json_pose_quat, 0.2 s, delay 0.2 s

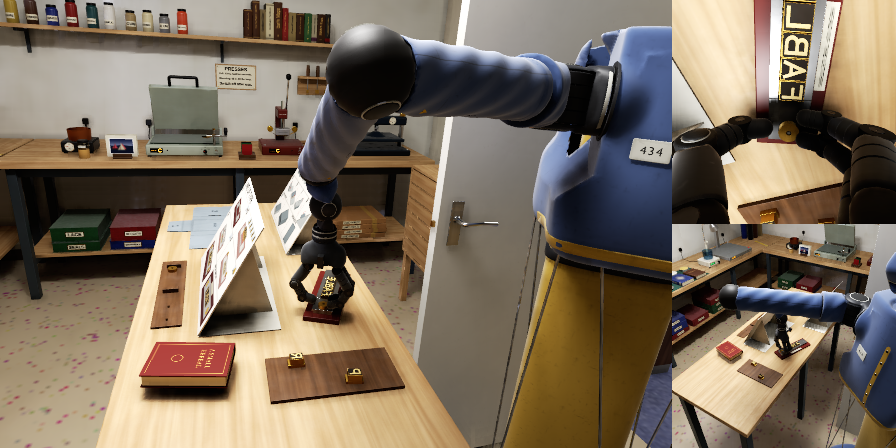R 259 -680 32, -1 0 -100, -26 97 1, 27, tips 0 -25 159, 15 24 160, -15 26 161. Base. Camera 1184 -285 624, -87 -35 -35, -39 92 6
{"arm": {"position": [0.259, -0.680, 0.032], "rotation": [0.005, 0.132, -0.991, -0.002], "gripper": 0.027, "thumb": [0.000, -0.025, 0.159], "index": [0.015, 0.024, 0.160], "middle": [-0.015, 0.026, 0.161]}, "base": [0.000, 0.000, 0.000]}

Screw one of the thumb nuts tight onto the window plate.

{"arm": {"position": [0.290, -0.668, 0.031], "rotation": [0.003, 0.174, -0.985, 0.000], "middle": [-0.015, 0.024, 0.160]}, "base": [0.000, 0.000, -0.001]}
